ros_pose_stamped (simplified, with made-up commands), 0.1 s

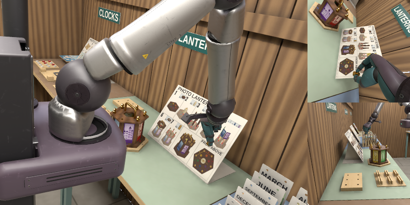R 546 58 208, 34 -7 -94, 36 93 6, 2, tips 15 33 124, 16 56 125, 7 43 66, -9 40 59, -20 38 56. Base. Camera -83 -518 646, 50 78 -37, 87 -47 16
pose: {position: {x: 0.5461, y: 0.0575, z: 0.2078}, orientation: {x: 0.187, y: 0.966, z: -0.003, w: 0.176}}
gripper: {position: 0.0015}
thumb: {thumb_x: 0.0154, thumb_y: 0.0334, thumb_z: 0.1238}
index: {index_x: 0.0162, index_y: 0.0564, index_z: 0.1251}
middle: {middle_x: 0.0068, middle_y: 0.0435, middle_z: 0.0662}
ring: {ring_x: -0.0095, ring_y: 0.0399, ring_z: 0.0588}
little: {little_x: -0.0201, little_y: 0.0377, little_z: 0.0562}
base: {forward: 0.0000, left: 0.0000, turn_left: 0.000}

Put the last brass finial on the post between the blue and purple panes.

pose: {position: {x: 0.5105, y: 0.0875, z: 0.2073}, orientation: {x: 0.207, y: 0.961, z: -0.010, w: 0.184}}
gripper: {position: 0.0000}
thumb: {thumb_x: 0.0158, thumb_y: 0.0452, thumb_z: 0.1203}
index: {index_x: 0.0179, index_y: 0.0453, index_z: 0.1212}
middle: {middle_x: 0.0067, middle_y: 0.0434, middle_z: 0.0666}
ring: {ring_x: -0.0096, ring_y: 0.0400, ring_z: 0.0587}
little: {little_x: -0.0195, little_y: 0.0377, little_z: 0.0567}
base: {forward: 0.0000, left: -0.0001, turn_left: 0.000}
